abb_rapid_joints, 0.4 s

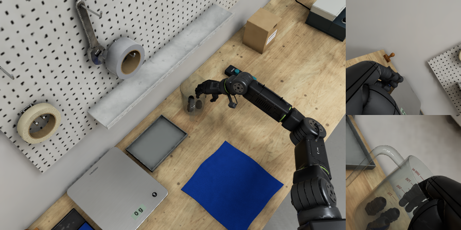R joints -42 53 65 83 76 -54 -28, 296 -729 93, 17 -17 -97, 93 -31 22, 46, tips 13 10 104, 18 69 106, 3 69 105, -10 69 102, -23 72 92. L joints 29 36 -6 116 92 -62 77, 494 117 305, -14 -99 3, -95 15 29, 81, tips 13 10 103, 18 -89 104, 3 -89 105, -11 -90 102, -24 -88 86. Torso joints 771. Camera 452 51 1232, -1 -53 -85, -100 6 -3
T_ROB_R: MoveAbsJ [-41.8,53.0,65.2,82.6,76.3,-53.6,-28.0], vmax, fine, tool0;
T_ROB_R: g_MoveTo 46.5;
T_ROB_R: Set_thumb [12.7,9.9,104.2];
T_ROB_R: Set_index [17.6,69.0,105.6];
T_ROB_R: Set_middle [3.5,68.8,105.4];
T_ROB_R: Set_ring [-10.4,69.5,102.3];
T_ROB_R: Set_little [-22.7,71.7,91.9];
T_ROB_L: MoveAbsJ [28.8,35.9,-5.5,116.4,91.6,-61.8,76.9], vmax, fine, tool0;
T_ROB_L: g_MoveTo 80.6;
T_ROB_L: Set_thumb [12.6,10.3,103.3];
T_ROB_L: Set_index [17.8,-89.0,104.3];
T_ROB_L: Set_middle [3.3,-89.5,105.3];
T_ROB_L: Set_ring [-10.6,-90.1,102.1];
T_ROB_L: Set_little [-23.6,-87.9,85.8];
Set_torso [770.9];

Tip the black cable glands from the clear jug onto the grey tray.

T_ROB_R: MoveAbsJ [-42.2,53.1,64.2,82.1,76.8,-52.3,-28.4], vmax, fine, tool0;
T_ROB_R: g_MoveTo 46.0;
T_ROB_R: Set_thumb [12.7,11.3,104.2];
T_ROB_R: Set_index [17.6,67.6,105.6];
T_ROB_R: Set_middle [3.5,67.4,105.4];
T_ROB_R: Set_ring [-10.4,67.9,102.2];
T_ROB_R: Set_little [-22.7,70.6,91.9];
